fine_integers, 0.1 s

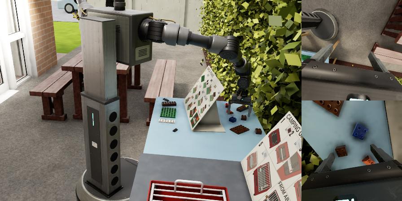R 469 -605 34, 0 1 -100, -43 90 0, 110. L 371 400 396, 0 0 -100, 82 57 0, 110. Base. Camera -1123 -1189 804, 71 58 -40, 64 -77 3
46893,-60505,3407,-6988,30599,82,11000,37058,40041,39603,-14485,-27860,31,11000,0,0,0

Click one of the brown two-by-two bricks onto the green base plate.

46814,-60517,2172,-6976,30581,65,11000,36978,40053,39622,-14486,-27866,32,11000,2,0,-3
